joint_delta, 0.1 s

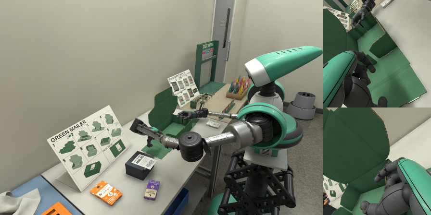R joints 14 33 -13 86 123 -39 -4, 548 -151 73, 9 99 -6, 100 -9 3, 29, tips 25 17 124, 18 78 126, 6 43 73, -10 41 65, -22 39 59. L joints 79 44 -77 60 124 -80 -85, 556 218 80, -1 -13 -99, 8 99 -13, 34, tips 16 -13 112, 15 -81 114, 6 -43 74, -10 -40 66, -21 -39 59. Torso joints 266. Base. Camera 54 990 758, 46 -78 -43, -86 -50 -1

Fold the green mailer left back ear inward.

R502487501477504489485507t490496500i497504500m500500500r500500500l500500500 L482493502473495505477493t500496499i501504498m500500500r500499499l501501499 B500500500
